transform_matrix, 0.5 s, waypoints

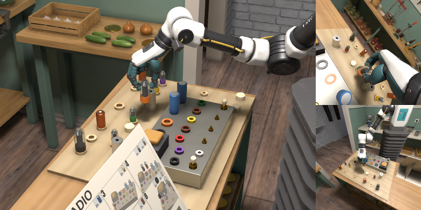R 497 -391 155, 1 -1 -100, 100 7 1, 23, tips 15 26 124, 24 65 125, 7 64 125, -10 43 56, -22 42 51. Base. Camera 483 873 882, -2 -85 -53, -100 2 0
matrix: -0.072 0.997 0.006 0.497 0.997 0.072 -0.006 -0.391 -0.007 0.006 -1.000 0.155; gripper: 0.023; thumb: 0.015 0.026 0.124; index: 0.024 0.065 0.125; middle: 0.007 0.064 0.125; ring: -0.010 0.043 0.056; little: -0.022 0.042 0.051
base: 0.000 0.000 0.000

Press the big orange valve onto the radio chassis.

matrix: -0.074 0.997 -0.001 0.436 0.997 0.074 0.001 -0.322 0.001 -0.001 -1.000 0.155; gripper: 0.009; thumb: 0.017 0.043 0.120; index: 0.022 0.055 0.122; middle: 0.006 0.058 0.122; little: -0.021 0.041 0.052
base: 0.001 0.000 0.000
